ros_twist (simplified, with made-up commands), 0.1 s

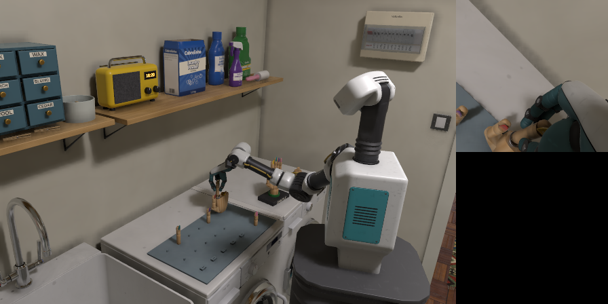R 536 -522 995, 0 0 -100, 99 -16 0, 9, tips 15 34 124, 23 58 125, 6 58 125, -10 42 56, -22 42 51. Base. Camera 141 981 1761, 21 -91 -35, -97 -24 3

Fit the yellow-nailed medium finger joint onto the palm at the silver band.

twist: {linear: {x: -0.001, y: -0.011, z: -0.013}, angular: {x: -0.05, y: 0.07, z: -0.09}}
gripper: {position: 0.000}
thumb: {thumb_x: 0.000, thumb_y: 0.000, thumb_z: 0.000}
index: {index_x: 0.000, index_y: 0.000, index_z: 0.000}
middle: {middle_x: 0.000, middle_y: 0.000, middle_z: 0.000}
ring: {ring_x: 0.000, ring_y: 0.000, ring_z: 0.000}
little: {little_x: 0.000, little_y: 0.000, little_z: 0.000}
cmd_vel: {linear: {x: 0.000, y: 0.000}, angular: {z: 0.00}}
